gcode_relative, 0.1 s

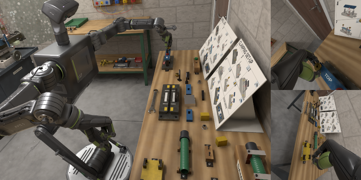R 453 -449 202, 35 -20 -91, 40 91 -4, 0, tips 14 37 123, 18 48 125, 6 44 68, -10 41 60, -22 40 55. L 421 602 104, 0 0 -100, -20 -98 0, 22, tips 14 -28 124, 24 -66 125, 6 -65 125, -10 -43 56, -22 -42 51. Base. Camera 748 -837 703, -34 77 -54, 94 33 -12

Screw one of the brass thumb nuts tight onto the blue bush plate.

T2 G91 G1 X0.5 Y-0.1 Z-0.2 A-0.1 B-0.2 C-10.4 S8.2
T2 M100 (thumb) 0.0 1.0 0.5
